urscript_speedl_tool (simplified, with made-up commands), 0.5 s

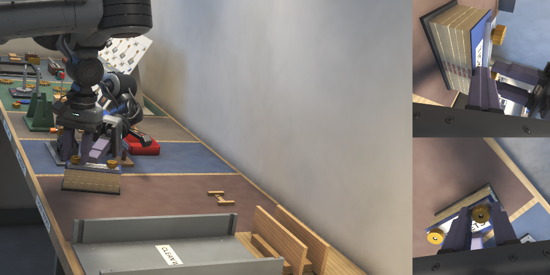R -231 495 1393, 0 100 0, -98 0 20, 31. L -197 510 1444, -24 33 -91, -8 -94 -32, 0. Base. Camera 577, 4 28 96, 99 -15 0

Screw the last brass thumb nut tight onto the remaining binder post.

right: speedl(in_tool([0.000, -0.001, 0.000, 0.00, 0.00, -2.07]), a=5)
right: rq_move(170)
left: speedl(in_tool([0.000, 0.000, 0.000, 0.00, 0.00, 0.00]), a=5)
left: rq_move(255)
set_base([0.000, 0.000, 0.000])
